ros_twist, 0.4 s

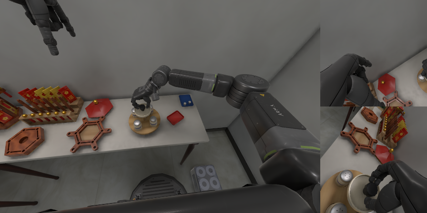R 474 49 171, 0 0 -100, 17 98 0, 34, tips 15 22 124, 24 71 125, 6 71 125, -10 42 57, -22 41 52. L 439 222 524, 0 0 -100, -100 0 0, 72, tips 15 12 123, 15 -105 124, 6 -43 74, -10 -40 66, -21 -39 60. Base. Head -6 50. Camera 73 -7 654, 63 -6 -78, -10 -99 0

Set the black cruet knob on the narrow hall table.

right_twist: {linear: {x: -0.001, y: 0.001, z: -0.001}, angular: {x: 0.00, y: 0.01, z: -1.45}}
right_gripper: {position: 0.036}
right_thumb: {thumb_x: 0.000, thumb_y: -0.002, thumb_z: 0.000}
right_index: {index_x: 0.000, index_y: 0.000, index_z: 0.000}
right_middle: {middle_x: 0.000, middle_y: 0.002, middle_z: 0.000}
right_ring: {ring_x: 0.000, ring_y: -0.003, ring_z: 0.015}
right_little: {little_x: 0.001, little_y: -0.001, little_z: 0.011}
left_twist: {linear: {x: 0.000, y: 0.001, z: 0.000}, angular: {x: 0.00, y: 0.00, z: 0.00}}
left_gripper: {position: 0.072}
left_thumb: {thumb_x: 0.000, thumb_y: 0.000, thumb_z: 0.000}
left_index: {index_x: 0.000, index_y: 0.000, index_z: 0.000}
left_middle: {middle_x: 0.000, middle_y: 0.000, middle_z: 0.000}
left_ring: {ring_x: 0.000, ring_y: 0.000, ring_z: 0.000}
left_little: {little_x: 0.000, little_y: 0.000, little_z: 0.000}
cmd_vel: {linear: {x: 0.000, y: 0.000}, angular: {z: 0.000}}
head: {pan: 0.00, tilt: 0.00}
